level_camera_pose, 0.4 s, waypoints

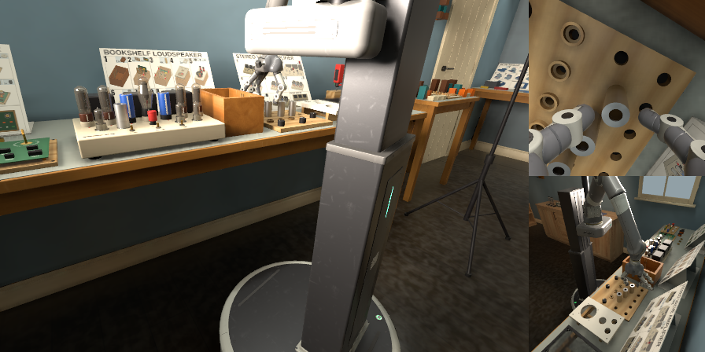R 23 173 1209, 0 100 0, -85 1 53, 48, tips 0 -37 176, 30 124 157, 0 34 178, -30 121 160. Base. Camera 1086, 1 41 91, 100 -4 0
R506543552500600500415501553048t500500500i500500500m500500500r500500500 B500500500

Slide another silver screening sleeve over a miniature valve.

R506547552501600500415501552034t500508499i500498502m500488498r500502498 B500500501
